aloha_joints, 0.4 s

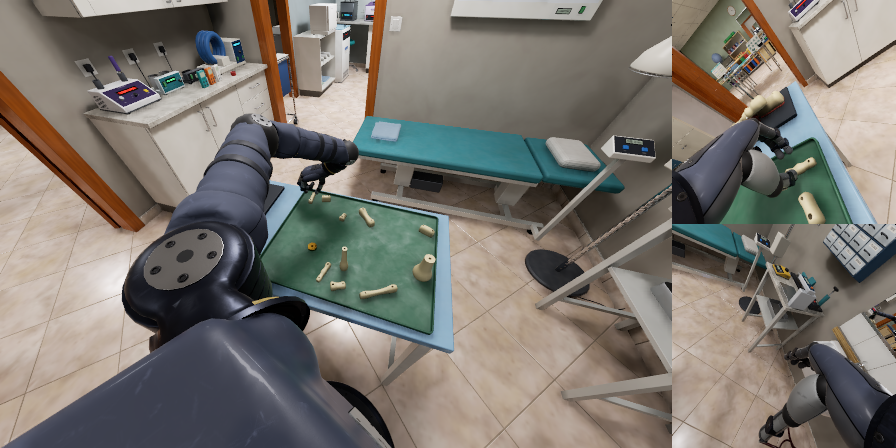R joints 40 124 -42 121 100 -45 23, 384 -493 284, 0 0 -100, 99 -17 0, 96, tips 15 -12 123, 21 106 124, 4 106 125, -13 107 122, -28 104 102. L joints 90 60 -122 64 72 -93 137, 453 636 52, -9 11 -99, 63 -77 -15, 23, tips 16 -28 124, 24 -65 126, 6 -66 126, -10 -40 66, -21 -39 60. Torso joints 722. Base. Head 51 48. Camera 101 61 592, 43 52 -74, 77 -63 0
[1.570, 1.052, -2.126, 1.112, 1.250, -1.630, 2.385, 0.24, 0.016, -0.028, 0.124, 0.024, -0.065, 0.126, 0.006, -0.066, 0.126, -0.010, -0.040, 0.066, -0.021, -0.039, 0.060, 0.703, 2.158, -0.725, 2.112, 1.744, -0.792, 0.402, 1.00, 0.015, -0.012, 0.123, 0.021, 0.106, 0.124, 0.004, 0.106, 0.125, -0.013, 0.107, 0.122, -0.028, 0.104, 0.102, 0.722, 0.000, 0.000, 0.000, 0.884, 0.831]

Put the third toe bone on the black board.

[1.563, 1.082, -2.072, 1.038, 1.307, -1.531, 2.272, 0.24, 0.015, -0.028, 0.124, 0.024, -0.066, 0.126, 0.006, -0.066, 0.126, -0.010, -0.040, 0.066, -0.021, -0.039, 0.059, 0.703, 2.158, -0.726, 2.111, 1.744, -0.792, 0.401, 1.00, 0.015, -0.012, 0.123, 0.021, 0.106, 0.124, 0.004, 0.106, 0.125, -0.013, 0.107, 0.122, -0.028, 0.104, 0.102, 0.722, 0.000, 0.000, 0.000, 0.882, 0.831]
